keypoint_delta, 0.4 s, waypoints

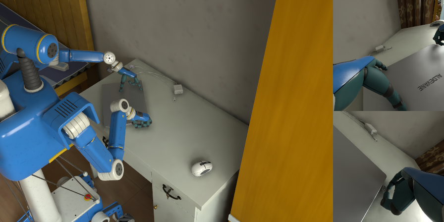R -136 1522 1386, 2 100 0, 98 -2 17, 3, tips 18 33 106, 18 58 108, 7 45 63. L -216 1497 1664, 7 91 -41, -99 3 -11, 73, tips 17 15 121, 15 -104 124, 6 -44 75. Base. Camera 1523, -1 71 70, 100 1 0

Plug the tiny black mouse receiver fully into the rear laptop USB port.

R501504503505500500497500498t500503498i501496498m500500500 L499515500507498501478504497t495491502i499514503m500500500 B500500500
